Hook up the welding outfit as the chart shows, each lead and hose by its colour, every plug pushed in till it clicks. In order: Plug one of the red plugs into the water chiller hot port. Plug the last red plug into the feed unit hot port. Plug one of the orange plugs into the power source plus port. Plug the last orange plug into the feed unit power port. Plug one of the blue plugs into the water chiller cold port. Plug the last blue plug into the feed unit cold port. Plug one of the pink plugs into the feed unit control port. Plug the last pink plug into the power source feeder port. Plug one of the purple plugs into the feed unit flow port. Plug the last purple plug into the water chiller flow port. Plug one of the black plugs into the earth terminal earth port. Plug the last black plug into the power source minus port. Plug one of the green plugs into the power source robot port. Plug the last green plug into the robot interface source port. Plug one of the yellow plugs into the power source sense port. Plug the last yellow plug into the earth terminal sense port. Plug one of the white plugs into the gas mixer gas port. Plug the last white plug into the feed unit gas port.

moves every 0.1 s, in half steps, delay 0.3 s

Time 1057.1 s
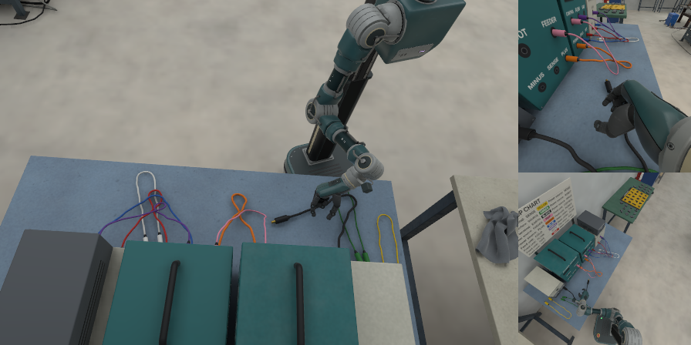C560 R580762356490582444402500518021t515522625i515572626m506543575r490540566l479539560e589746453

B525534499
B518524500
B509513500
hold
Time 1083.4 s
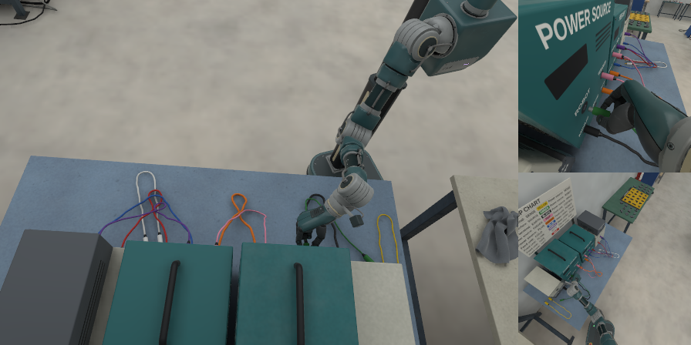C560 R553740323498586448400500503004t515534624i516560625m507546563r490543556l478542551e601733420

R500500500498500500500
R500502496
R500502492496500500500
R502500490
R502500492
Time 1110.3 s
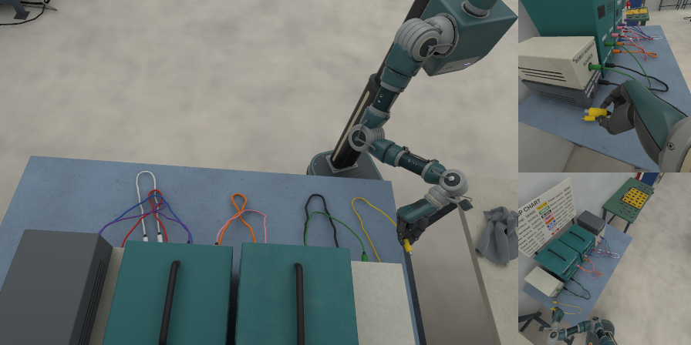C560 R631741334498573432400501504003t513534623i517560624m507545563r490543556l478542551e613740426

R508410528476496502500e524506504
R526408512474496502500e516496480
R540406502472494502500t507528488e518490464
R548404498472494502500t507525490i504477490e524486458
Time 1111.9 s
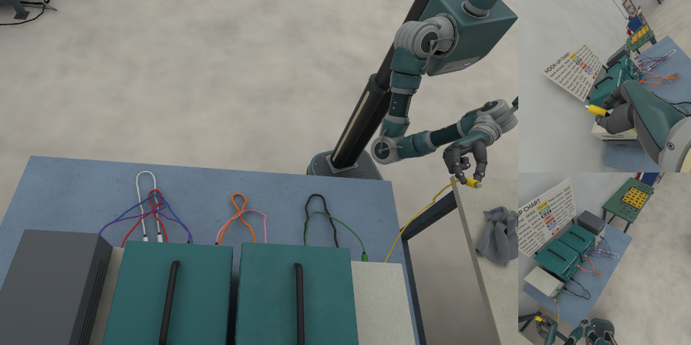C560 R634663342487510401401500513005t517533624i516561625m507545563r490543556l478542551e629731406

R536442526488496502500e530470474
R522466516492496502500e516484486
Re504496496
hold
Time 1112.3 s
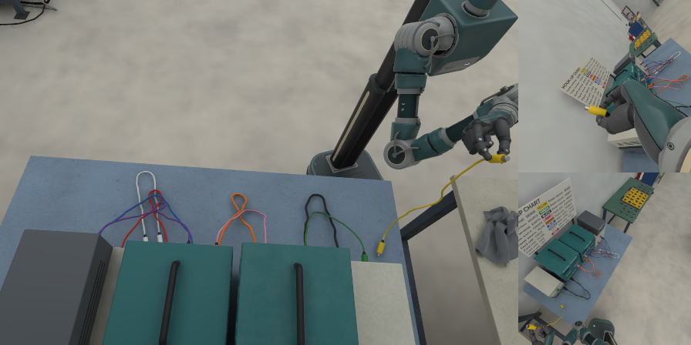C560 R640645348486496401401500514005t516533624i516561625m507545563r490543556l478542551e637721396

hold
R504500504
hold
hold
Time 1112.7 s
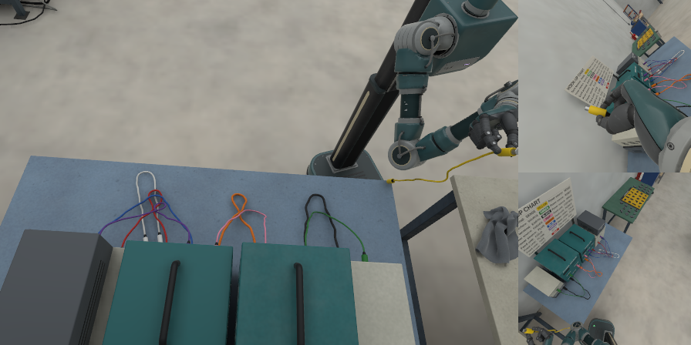C560 R641643348486494401401500514005t516533624i516561625m507545563r490543556l478542551e637720396

hold
hold
hold
hold
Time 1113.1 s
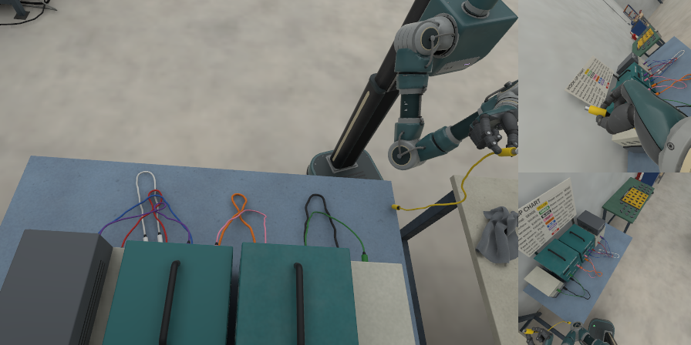C560 R641643348486494401401500514005t516533624i516561625m507545563r490543556l478542551e637721396

hold
hold
hold
hold
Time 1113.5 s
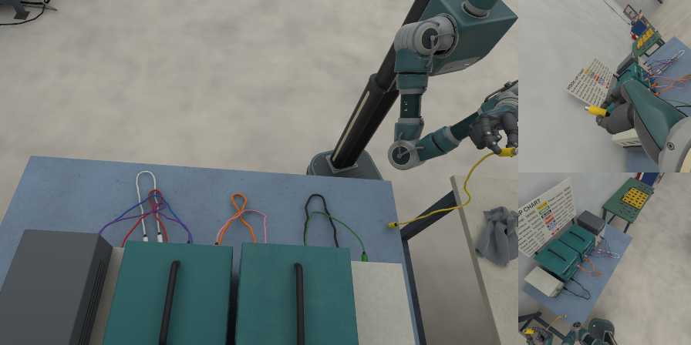C560 R641643348486494401401500514005t516533624i516561625m507545563r490543556l478542551e637721396

hold
hold
hold
hold
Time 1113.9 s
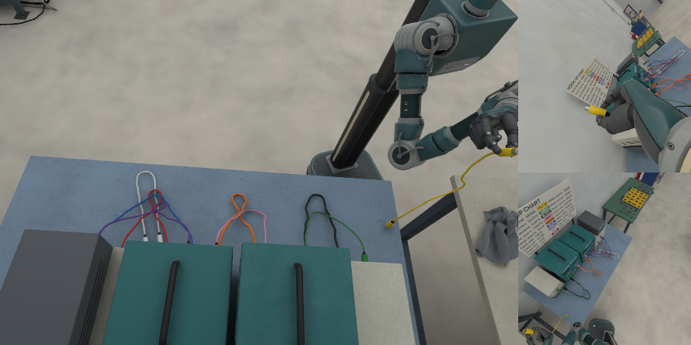C560 R641643348486494401401500514005t516533624i516561625m507545563r490543556l478542551e637721396

hold
hold
hold
hold
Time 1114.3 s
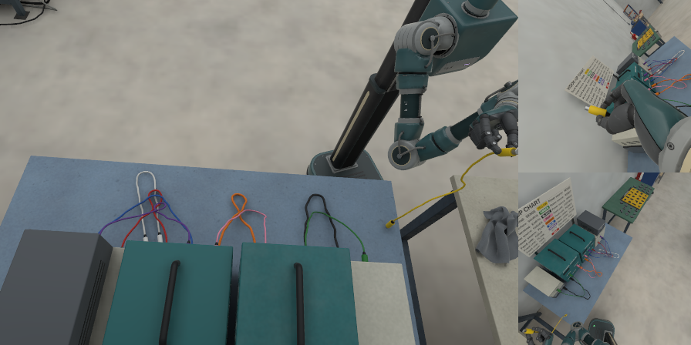C560 R641643348486494401401500514005t516533624i516561625m507545563r490543556l478542551e637721396

hold
hold
hold
hold
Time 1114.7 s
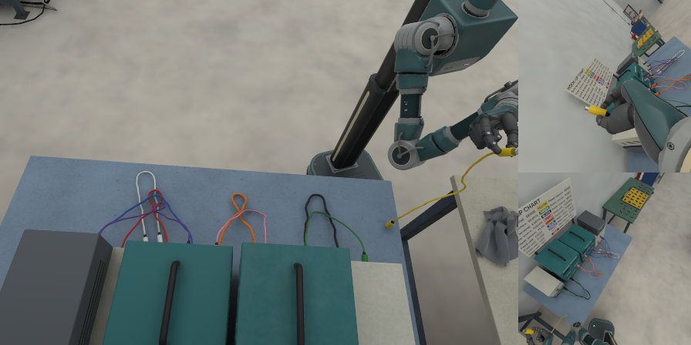C560 R641643348486494401401500514005t516533624i516561625m507545563r490543556l478542551e637721396

hold
hold
hold
hold
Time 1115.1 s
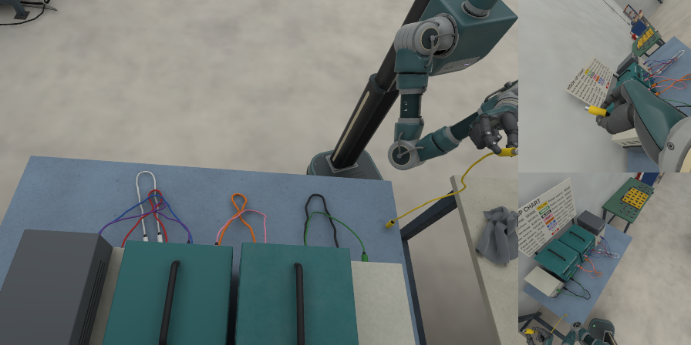C560 R641643348486494401401500514005t516533624i516561625m507545563r490543556l478542551e637721396

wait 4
B495497500
B483490500
B469481500
B459474500
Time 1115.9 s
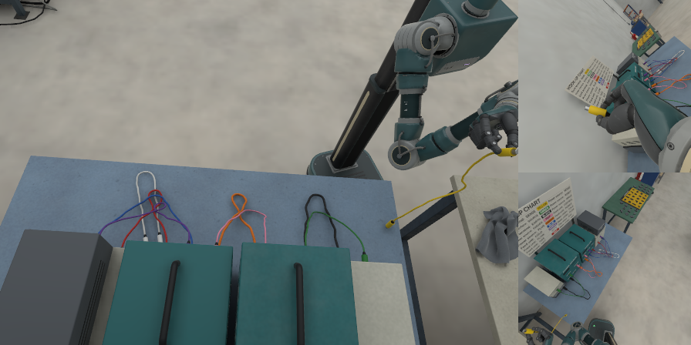C560 R641643348486494401401500514005t516533624i516561625m507545563r490543556l478542551e637721396

B455472500
B458474500
B468481500
B482489500
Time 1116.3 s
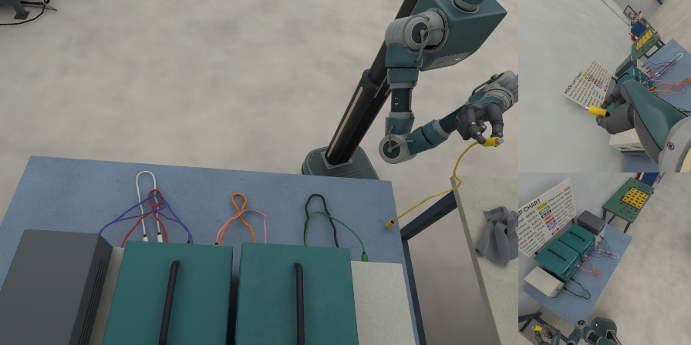C560 R632643357486494401401500514005t516533624i516561625m507545563r490543556l478542551e627721404

hold
hold
hold
hold
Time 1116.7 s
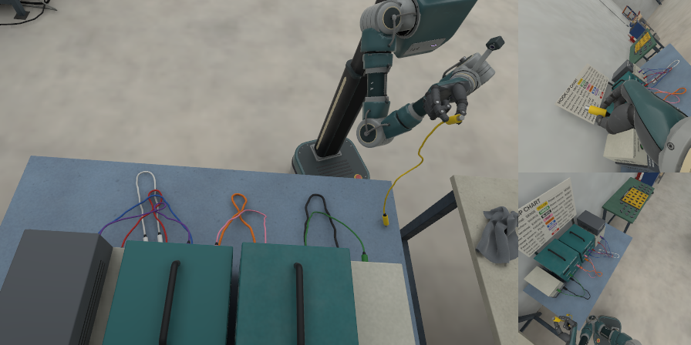C560 R618643369487494401401500513005t516533624i516561625m507545563r490543556l478542551e615721415

hold
hold
hold
hold
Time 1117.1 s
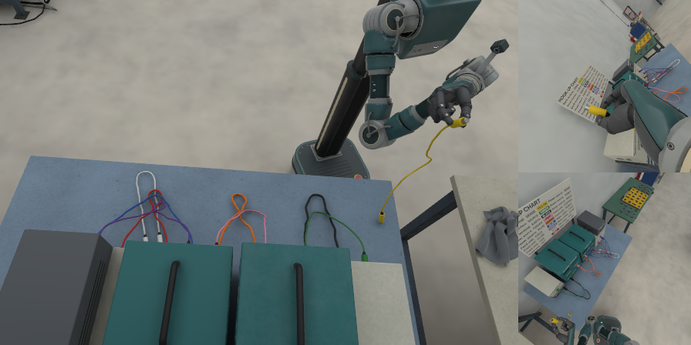C560 R620643367487494401401500513005t516533624i516561625m507545563r490543556l478542551e615721415

hold
hold
R500498504
hold
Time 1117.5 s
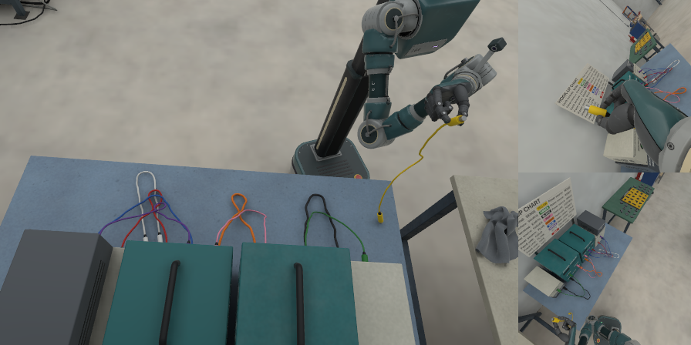C560 R619643367486494401401500514005t516533624i516561625m507545563r490543556l478542551e615721415

hold
hold
hold
hold
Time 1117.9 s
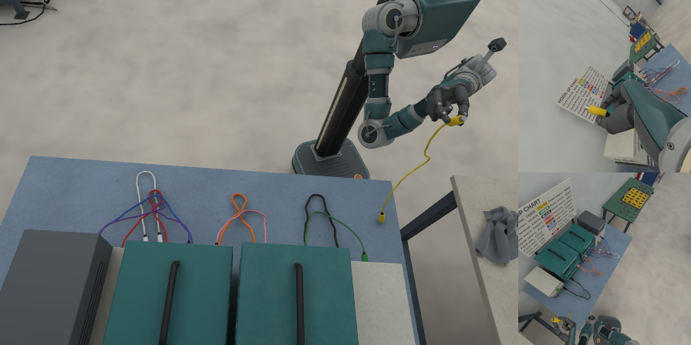C560 R619643367487494401401500514005t516533624i516561625m507545563r490543556l478542551e615721415

hold
hold
hold
hold
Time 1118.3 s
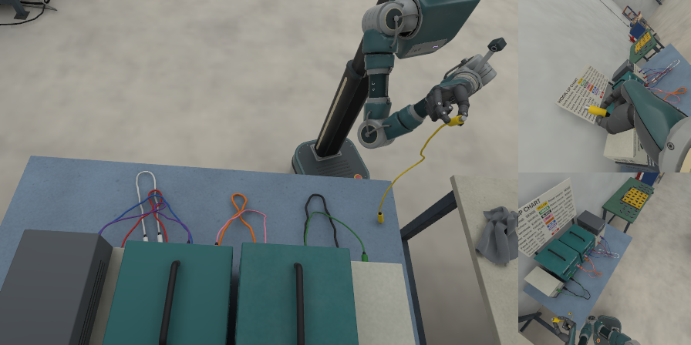C560 R619643367487494401401500514005t516533624i516561625m507545563r490543556l478542551e615721415

hold
hold
hold
hold
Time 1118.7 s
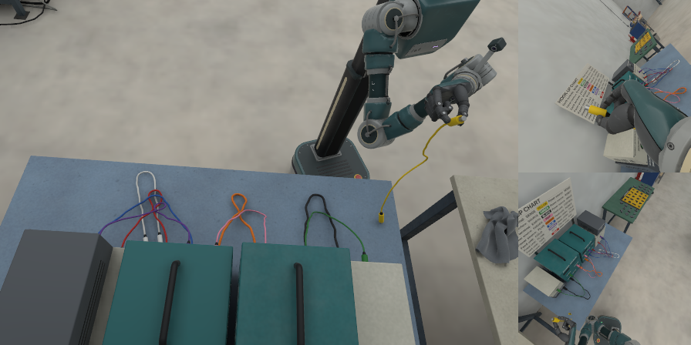C560 R619643367487494401401500514005t516533624i516561625m507545563r490543556l478542551e615721415

R478510502508506498500
R450522500516510498500
R426530497522514496500
R414538497524516494500e490518516
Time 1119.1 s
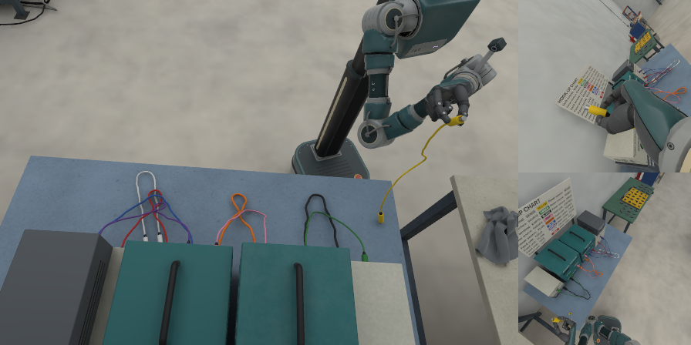C560 R618643367486495401401500514005t516533624i516561625m507545563r490543556l478542551e615721415

R412544497526516494500t501514495i501487495e490522520
R416552499526514494500t502517494i502484494e478520522
R418558501524510492500t502520493i503481493e484528530
R420566503524504492500t502522491i504478491e496536542
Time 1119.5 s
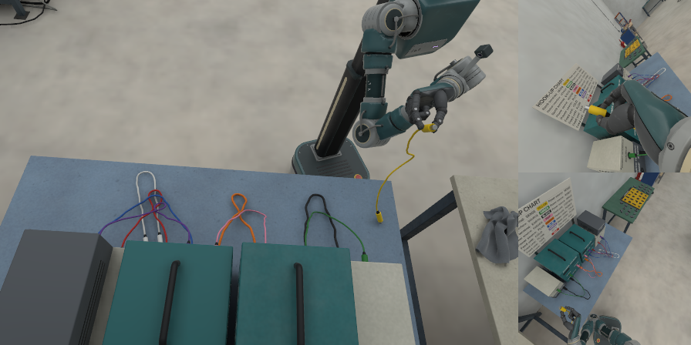C560 R604650366477509403403500523005t516533624i516561625m507545563r490543556l478542551e612723417

R424570505524502492500t503525489i505476489
R426570505522502494500t503528488i505473488
R426572505522500494500t503527488i505473487
R428574503522498492500e464526544
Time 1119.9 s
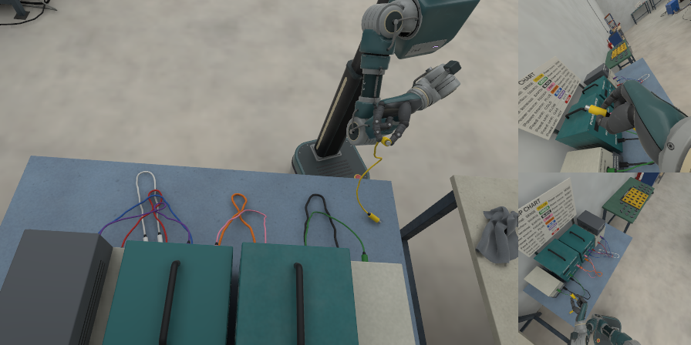C560 R584665366472530409404500529004t516534624i516560625m507545563r490543556l478542551e608731425

R432576503522498492500e466526544
R438580501520496492500e472526548
R444586500520492492500e476524550
R446588500520492492500e478522550
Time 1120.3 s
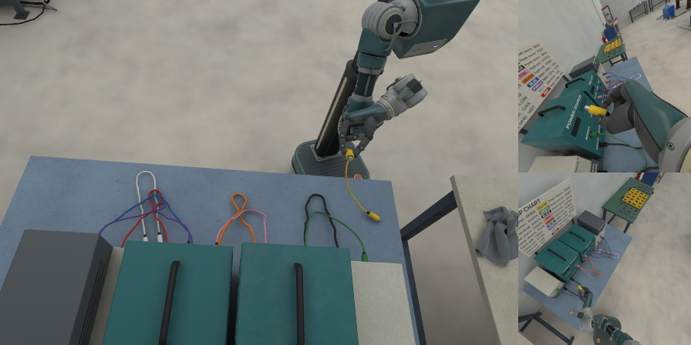C560 R568682366475546415404501528004t516535623i517561625m507546563r490543556l478542551e601737435

R446588500520492492500e480518546
R446588498520492492500e480512542
R450588492520490492500e478508534
R456588484520490492500e478506524
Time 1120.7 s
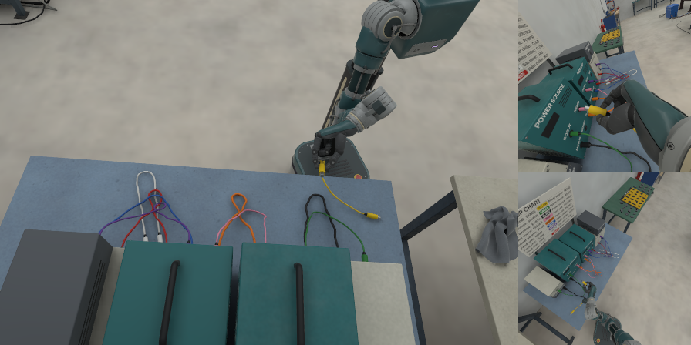C560 R555701366482559421403502524004t516535623i517561625m507546563r490543556l478542551e596742445

R466586468518490494500e482502510
R476584454516492496500e486496498
R484584446516492496500
R488582440514490496500
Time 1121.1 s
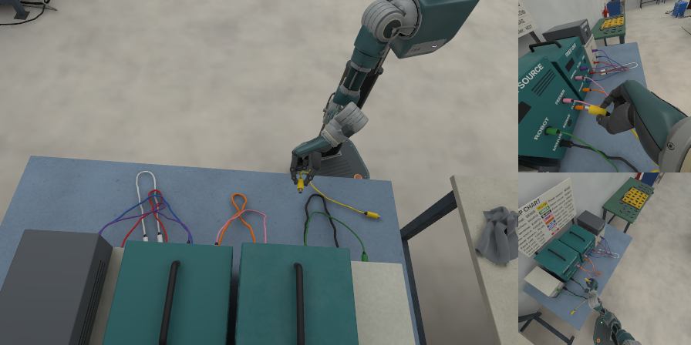C560 R545721363492571430402505517004t516535623i517561625m507546563r490543556l478542551e592743451

R489582438514490496500
R489582438514490498500
R491578438514492498500e482478462
R491572440512492498500
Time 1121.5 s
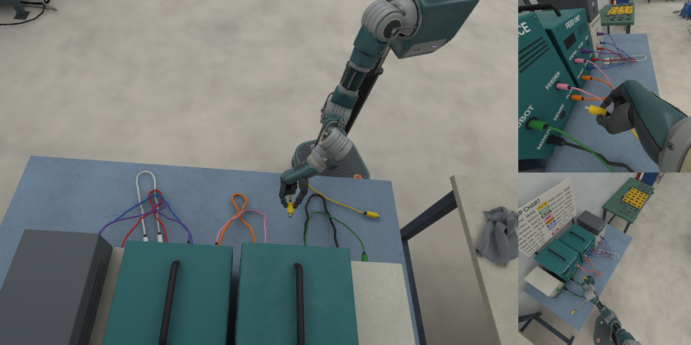C560 R542740351499579439401507511004t516535623i517561625m507546563r490543556l478542551e590741447

R492558444510494498500
R496542448506496500500
R500528450
R500518456
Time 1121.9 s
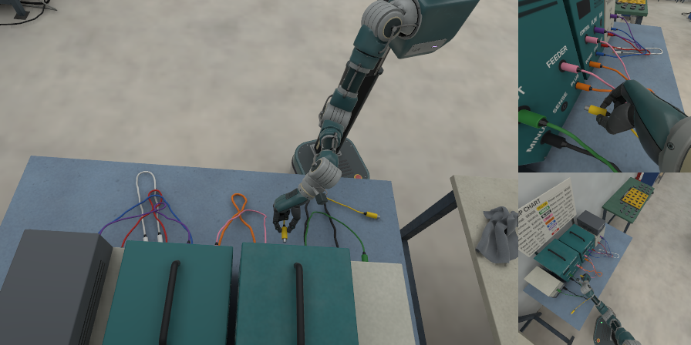C560 R540755340504584446401508506004t516535623i517561625m507546563r490543556l478542551e588738441

R500512464
R500510472
R500504484t503523490i503475489
Rt502515495i501483494m500500499
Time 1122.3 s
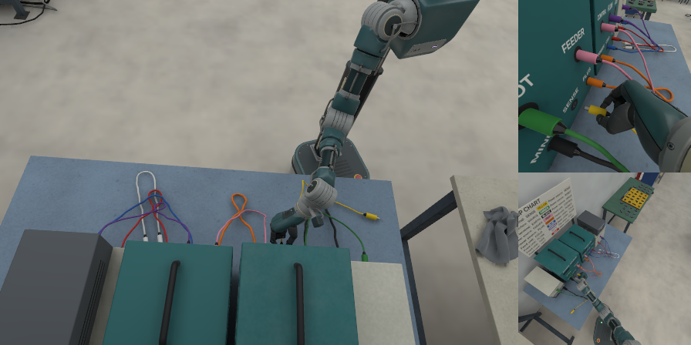C560 R539763329505586449400508504004t516535623i517561625m507546563r490543556l478542551e587732432

Rt502510497i500488496
hold
hold
Rm500500501
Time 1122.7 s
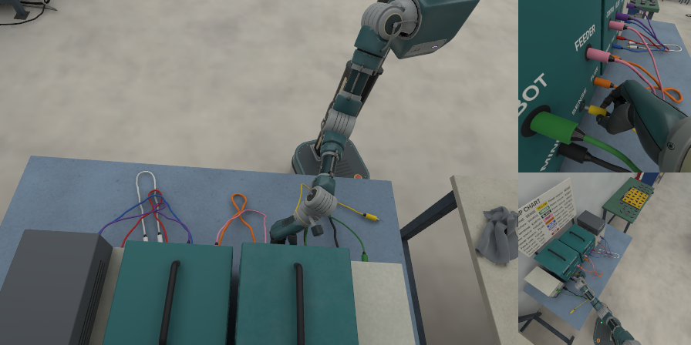C560 R539765325505586449400508504004t516534624i516561625m507546562r490543556l478542551e587730428

R502500502500498500500
R500500502502496500500
R498500502502494500500
R498500500502494500500
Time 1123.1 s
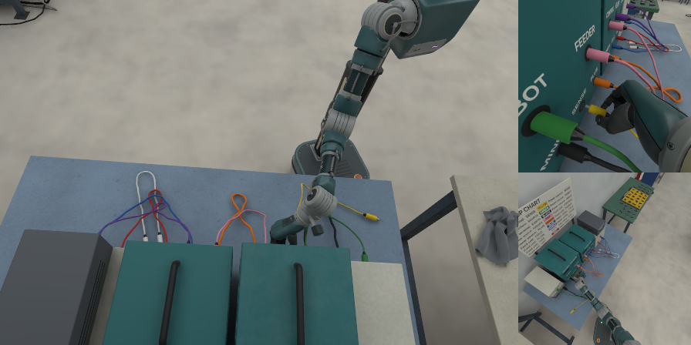C560 R539765325505586449400508504005t517533624i515561625m507546562r490543556l478542551e587730429

R500500498
R502498496500496500500t500512496
R502498496
hold
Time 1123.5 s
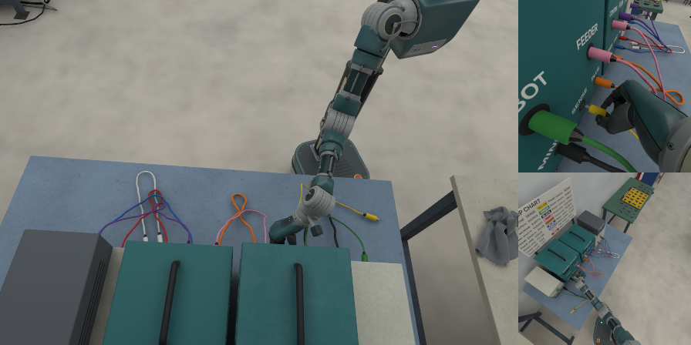C560 R538766325507586450400508501005t517533624i515561625m507545563r490543556l478542551e586729428

hold
hold
R500496502
R500494500
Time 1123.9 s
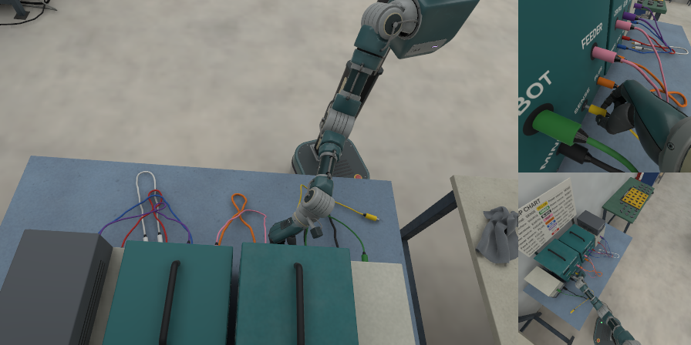C560 R538766323508587450400508499005t517533624i515561625m507545563r490543556l478542551e586729428

R500492496t499511497
R502494494
R502496494
R502496496
Rt502515495i503484494
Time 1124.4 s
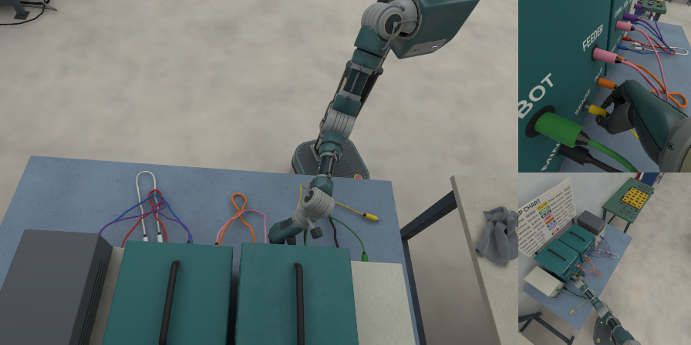C560 R538765323508587450400508499005t516533624i515561625m507545563r490543556l478542551e586728426

R502496498t503518494i504481493
Rt503521492i504479491
Rt504523491i504476490
Rt504526489i503474488
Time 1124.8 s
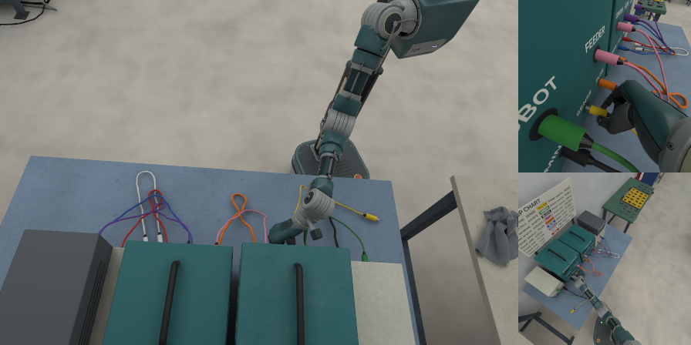C560 R538765322507587451400508499005t514533624i516561625m507545563r490543556l478542551e586727426

Rt505527488i505473487
hold
hold
hold
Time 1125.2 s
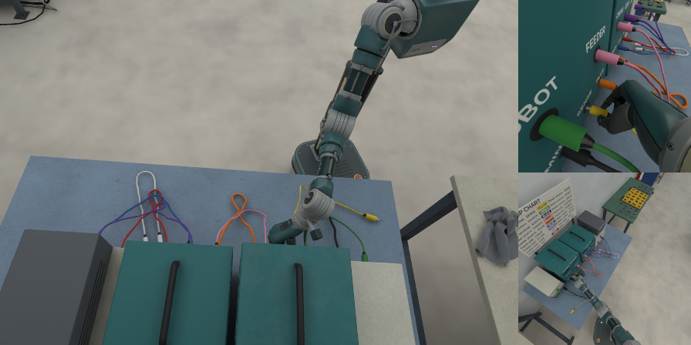C560 R538765322507587451400508499004t514534624i516560625m507546563r490543556l478542551e586727426

hold
hold
R504496502t507525489
R504496506
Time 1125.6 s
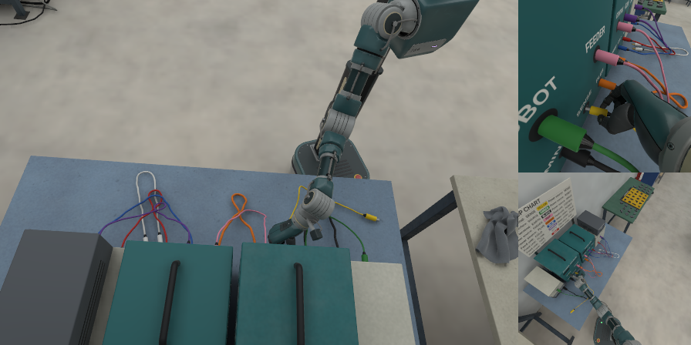C560 R538765322507587451400508499003t513535623i518561625m507546563r490543556l478542551e586727426

R504496510
R504498512
R502498510t504519493i502479491
Rt503511496i500487495m500500499
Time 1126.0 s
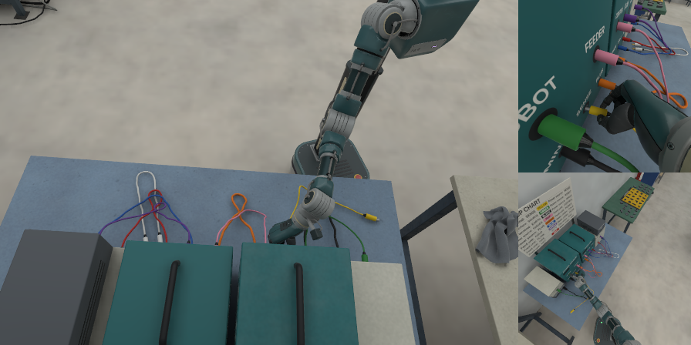C560 R538765323508587451400508499003t515535623i518561625m507546563r490543556l478542551e586728427

Rt503510497
hold
Ri501488496
hold
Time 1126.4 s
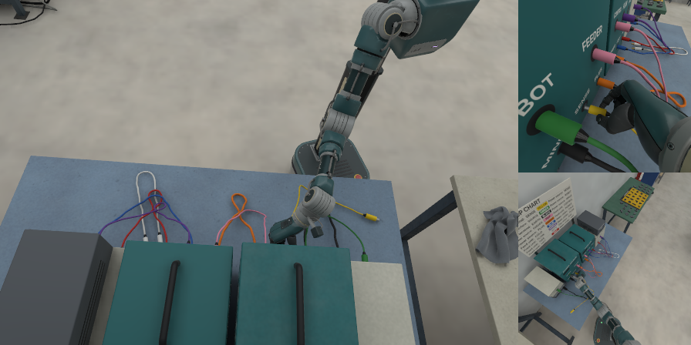C560 R539765324508586450400508499004t517534624i517561625m507546562r490543556l478542551e586729428

hold
Rt499512496m500500501
hold
R500500502500496500500
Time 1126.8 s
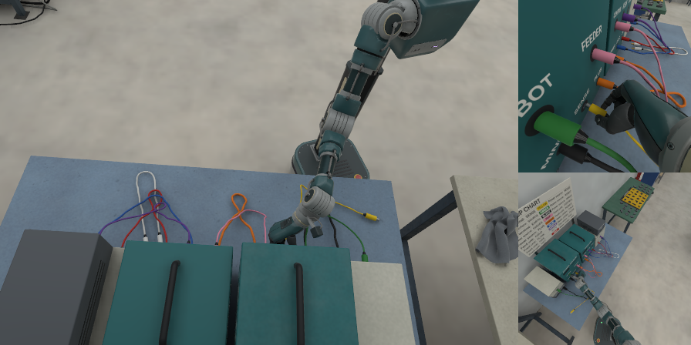C560 R538765324508587450400508499005t518533624i516560625m507545562r490543556l478542551e586729428

R500500502500492500500
R500502504500488500500
R500500504498488500500
R500500502498490500500
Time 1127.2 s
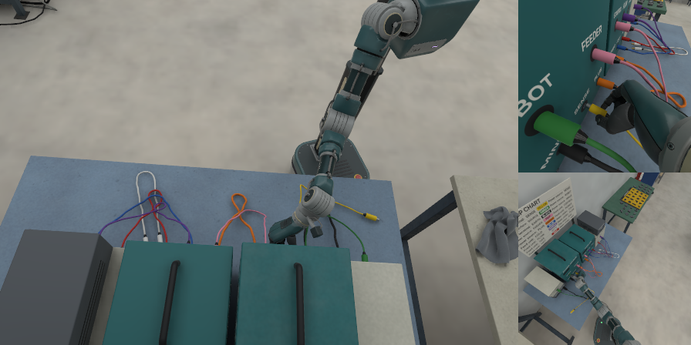C560 R538765324509587451400508497005t517533624i516561625m507545563r490543556l478542551e586729428

R500500502500492500500
hold
Rt499511497
hold
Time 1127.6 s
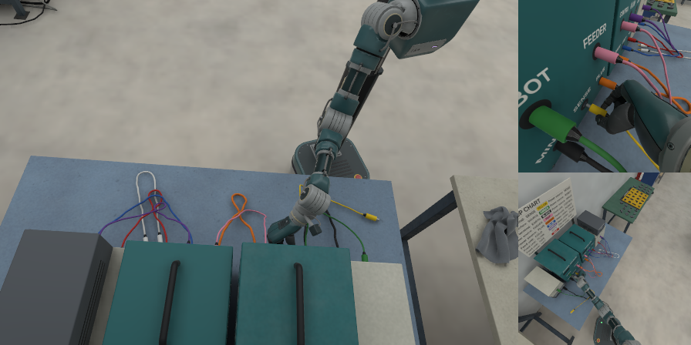C560 R538766324513586451401508490005t517533624i516561625m507545563r490543556l478542551e584729429

hold
hold
R500498500
R498498496
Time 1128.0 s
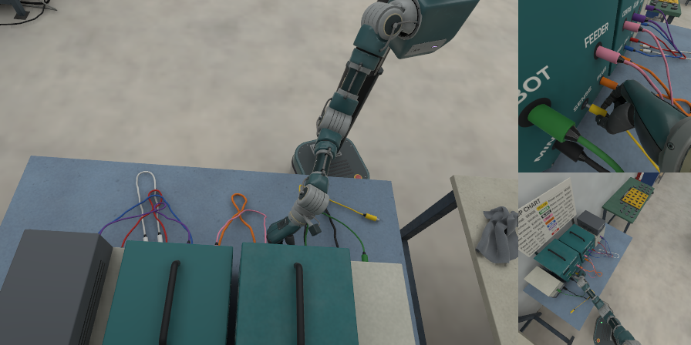C560 R538766324513587452401508488005t516533624i516561625m507545563r490543556l478542551e584729430

R498498494
R498498494
R500496496
R500496496t501513495i503486495
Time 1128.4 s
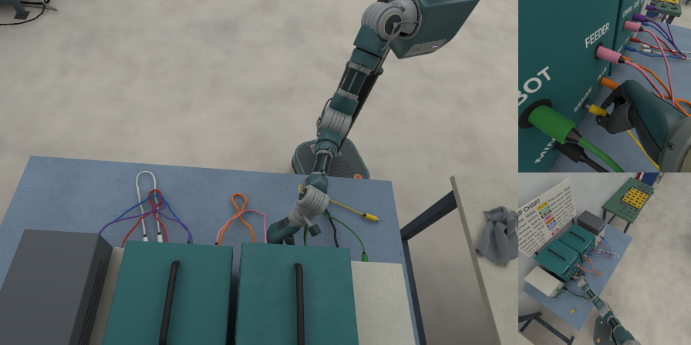C560 R538766323513586452401509488005t516533624i516561625m507545563r490543556l478542551e584728428

R502498496t502516494i503483494
Rt503519493i504480492
Rt504521492i504477490
Rt504524490i503475488
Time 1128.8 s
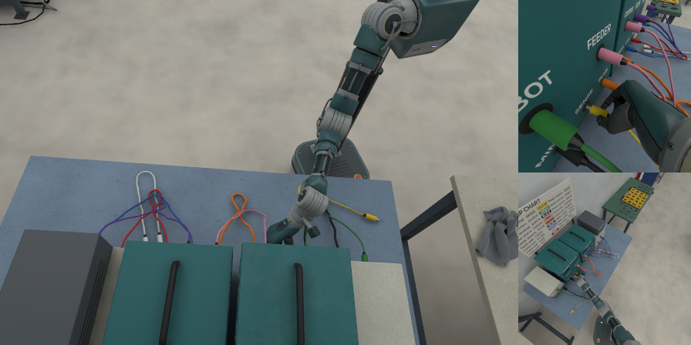C560 R537766322513587452401509488005t514534624i516561625m507545563r490543556l478542551e583728428

Rt505526489i504472487
hold
hold
Ri505473487
